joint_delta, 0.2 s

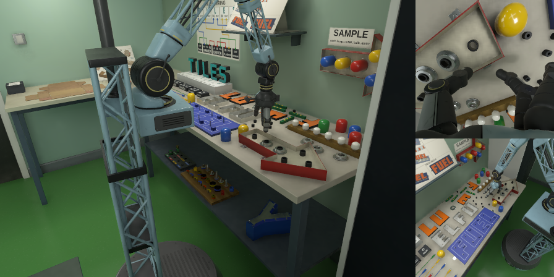R joints -5 37 0 122 0 21 -60, 600 48 84, 0 0 -100, 43 90 0, 50, tips 0 -38 176, 30 123 158, 0 35 178, -30 123 159. Torso joints 700. Camera -162 -1074 630, 34 84 -42, 92 -39 -4

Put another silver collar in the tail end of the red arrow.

R444518486455522527550500t500500500i500501500m500500500r500502498
